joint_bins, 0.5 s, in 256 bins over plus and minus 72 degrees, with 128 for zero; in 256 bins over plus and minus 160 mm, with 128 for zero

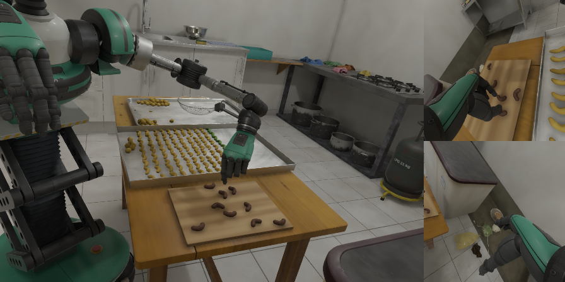R joints 96 52 -50 122 69 -105 58, 488 -168 337, 0 0 -100, 100 0 0, 96, tips 15 -12 123, 21 106 124, 4 106 125, -13 107 122, -28 104 102. L joints 61 63 -50 87 104 -71 -61, 535 298 64, -1 1 -100, -28 96 2, 11, tips 15 -29 124, 15 -66 126, 6 -44 74, -9 -40 66, -21 -39 59. Torso joints 162. Base. Camera 903 -307 490, -54 74 -41, 76 63 13

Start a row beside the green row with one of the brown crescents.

128 128 128 128 128 128 128 255 128 128 128 128 128 128 128 128 128 128 128 128 128 128 128 129 123 127 124 125 128 128 28 128 128 128 128 128 128 128 128 128 128 128 128 128 128 128 128 128 128 128
